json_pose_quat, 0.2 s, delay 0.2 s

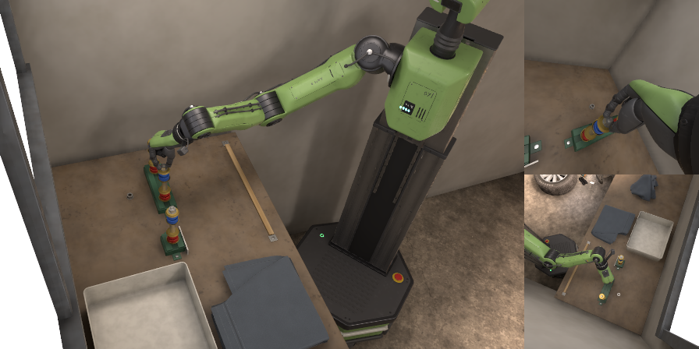R 541 -545 980, 0 2 -100, 15 -99 -2, 0, tips 4 38 125, 26 56 125, 7 46 69, -10 42 62. Base. Camera 1356 154 2109, -62 -29 -73, -53 84 11
{"arm": {"position": [0.541, -0.545, 0.980], "rotation": [0.012, -0.997, -0.076, 0.001], "gripper": 0.000, "thumb": [0.004, 0.038, 0.125], "index": [0.026, 0.056, 0.125], "middle": [0.007, 0.046, 0.069], "ring": [-0.010, 0.042, 0.062]}, "base": [0.000, 0.000, 0.000]}

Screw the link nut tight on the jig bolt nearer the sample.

{"arm": {"thumb": [0.017, 0.045, 0.122], "index": [0.021, 0.048, 0.121], "middle": [0.007, 0.045, 0.069], "ring": [-0.010, 0.042, 0.061]}}
